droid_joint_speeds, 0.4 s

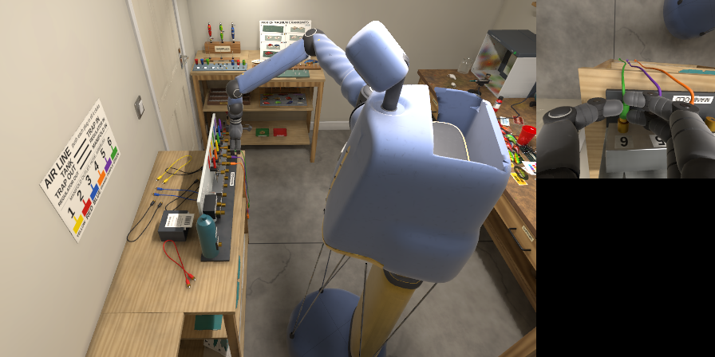R joints 96 60 -120 98 -61 3 20, 720 -476 917, 2 10 -100, -30 95 9, 2, tips 0 -15 159, 15 6 159, -15 12 161. Torso joints 841. Base. Camera 143 859 2076, 21 -70 -69, -96 -28 0

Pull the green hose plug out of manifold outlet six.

[0.01, -0.03, -0.01, 0.00, -0.03, -0.06, -0.02, 1.00, 0.000, 0.000, 0.000, 0.000, 0.000, 0.000, 0.000, 0.000, 0.000, 0.000, 0.000, 0.000, 0.000]
